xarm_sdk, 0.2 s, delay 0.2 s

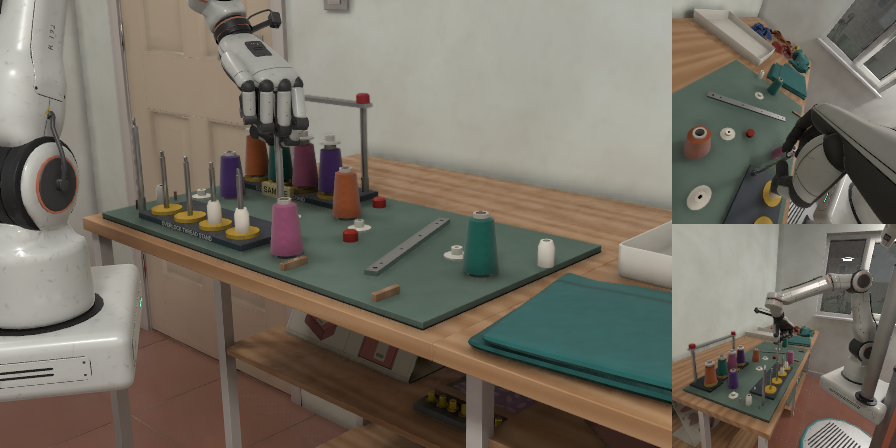R 419 317 168, -1 0 -100, 49 -87 0, 5, tips 25 47 155, 26 85 156, 9 62 101, -14 57 89, -31 56 80. Base. Camera 281 -1173 466, 15 95 -28, 99 -17 -3
arm.set_servo_cartesian([418.9, 316.5, 168.3, -179.9, 0.7, 29.6])
arm.set_gripper_position(33)
arm.move_thumb(24.9, 47.4, 154.8)
arm.move_index(25.5, 85.4, 156.3)
arm.move_middle(8.8, 62.5, 101.0)
arm.move_ring(-14.3, 57.5, 89.3)
arm.move_little(-30.9, 56.2, 80.3)
base.move(0.0, 0.0, 0.0)

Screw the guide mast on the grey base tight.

arm.set_servo_cartesian([422.4, 316.1, 169.2, -179.9, 0.1, 77.6])
arm.set_gripper_position(32)
arm.move_thumb(25.1, 47.6, 154.8)
arm.move_index(24.8, 84.7, 156.1)
arm.move_middle(8.7, 62.3, 104.9)
arm.move_ring(-14.0, 57.3, 93.8)
arm.move_little(-29.9, 56.1, 82.9)
base.move(0.0, 0.1, 0.0)
